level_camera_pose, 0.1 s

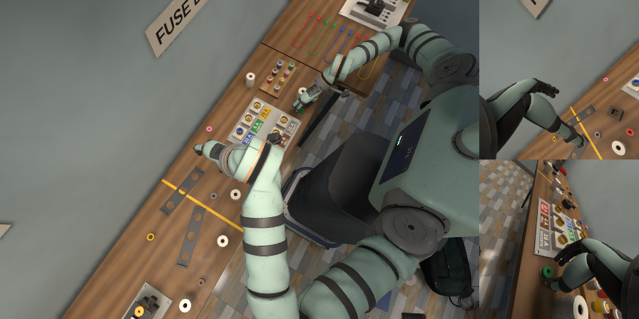R 270 820 476, 0 100 0, -91 0 -41, 35, tips 13 15 104, 18 63 105, 3 63 105. L -40 536 166, 0 100 0, 86 0 -51, 81, tips 13 10 103, 18 -89 104, 3 -90 105. Base. Camera 860, 2 95 30, 100 -2 0
R567705369500600500409500459035t500500500i500500500m500500500 L490634291500600500586500449081t500500500i500500500m500500500 B500500500

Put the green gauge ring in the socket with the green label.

R568706369
